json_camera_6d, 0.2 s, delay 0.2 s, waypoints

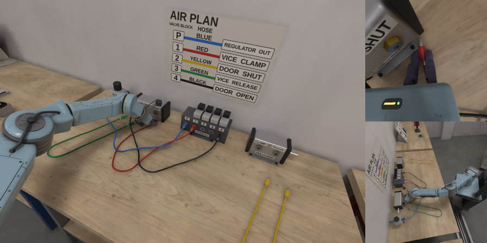R -136 9 885, 45 40 80, 61 52 -60, 14. Base. Camera 571, 8 -79 -60
{"arm": {"position": [-0.136, 0.009, 0.885], "rotation": [0.655, -0.756, 0.015, 0.609, 0.516, -0.603], "gripper": 0.014}, "base": [0.000, 0.000, 0.000]}

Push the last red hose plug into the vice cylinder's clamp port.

{"arm": {"position": [-0.139, 0.008, 0.880], "rotation": [0.655, -0.756, 0.014, 0.609, 0.516, -0.602], "gripper": 0.000}, "base": [0.000, 0.000, 0.000]}
